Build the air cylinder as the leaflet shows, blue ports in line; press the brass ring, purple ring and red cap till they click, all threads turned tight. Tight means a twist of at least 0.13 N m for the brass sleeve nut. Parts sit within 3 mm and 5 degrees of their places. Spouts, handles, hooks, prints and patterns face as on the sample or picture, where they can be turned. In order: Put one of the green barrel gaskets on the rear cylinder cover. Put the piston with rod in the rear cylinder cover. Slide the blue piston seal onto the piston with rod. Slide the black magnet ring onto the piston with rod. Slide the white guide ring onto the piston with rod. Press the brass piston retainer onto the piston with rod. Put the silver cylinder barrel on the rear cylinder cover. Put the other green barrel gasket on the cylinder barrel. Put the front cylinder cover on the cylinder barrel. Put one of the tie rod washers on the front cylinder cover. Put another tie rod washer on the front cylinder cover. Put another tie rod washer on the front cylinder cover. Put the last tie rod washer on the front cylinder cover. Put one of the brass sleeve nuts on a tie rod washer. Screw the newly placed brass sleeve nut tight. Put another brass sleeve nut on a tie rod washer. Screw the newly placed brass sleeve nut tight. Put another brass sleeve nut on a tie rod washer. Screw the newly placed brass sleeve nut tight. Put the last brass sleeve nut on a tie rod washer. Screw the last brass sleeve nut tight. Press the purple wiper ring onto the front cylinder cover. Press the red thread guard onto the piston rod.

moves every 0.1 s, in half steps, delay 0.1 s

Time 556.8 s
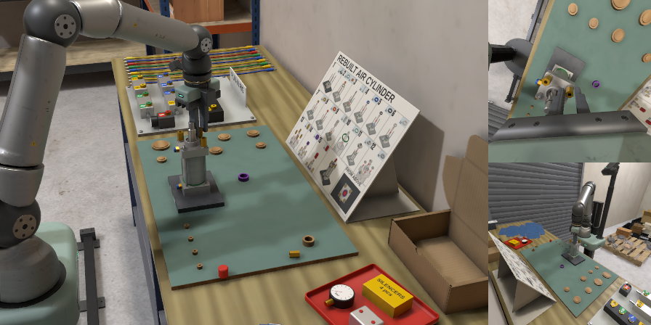C529 R470662573499600500558500582020e410574512

R500498500500398500500
R501498498500398500500
R500500500500414500500
R500500500500454500500
R500500500
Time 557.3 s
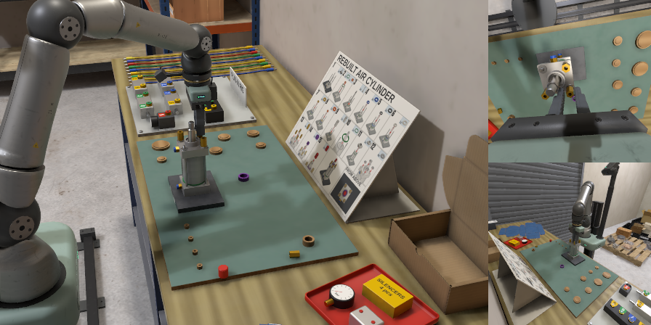C529 R470661573500600499475501597020e413574509

hold
hold
R500500500500500500496
hold
R500500500500500500496
hold
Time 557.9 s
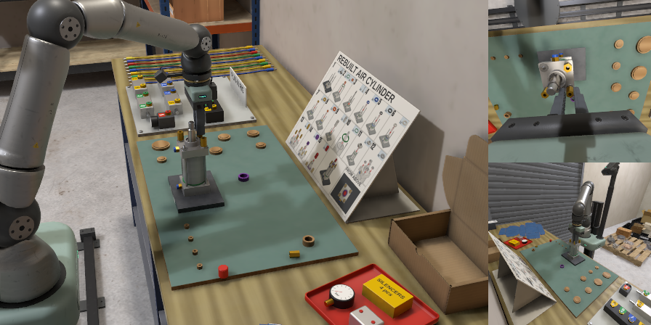C529 R470661573500600499473501596016e413574509

R501500498500500500497
hold
R501500498500518500497
R501500498500558500497
R501500498500590500497
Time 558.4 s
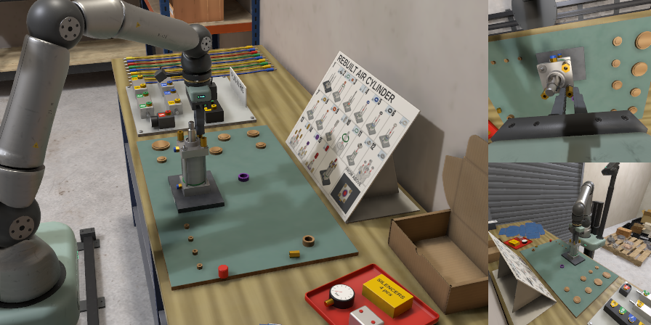C529 R470661573500600500484500599013e413574509

R501500498500602500497
R501500498500602500497e485500513
R501500498500602500497
R500500500500602500497
R500500500500602500497
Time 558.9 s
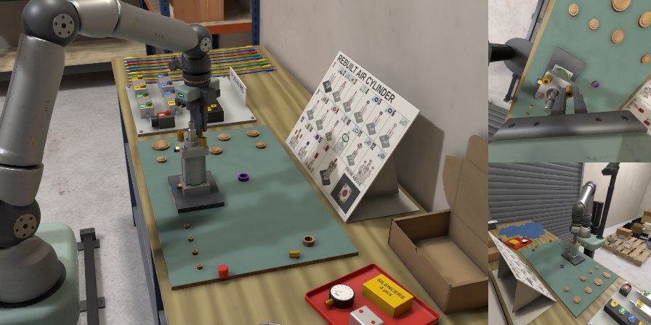C529 R470661573500600500572500570013e410574512

R501500498500602500497
R501500498500602500497
R501500498500602500497
R500500500500602500497
R501500498500602500497e485502516
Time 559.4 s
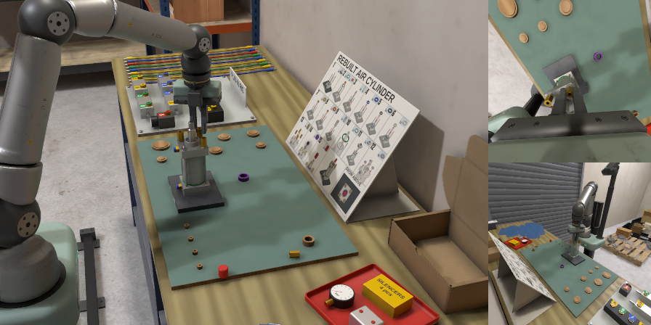C529 R470661573500600501598500480013e407574514

R501500498500602500497
R501500498500604500506
R501500498500604500500
R503500500500602500500
R503500500500602500500
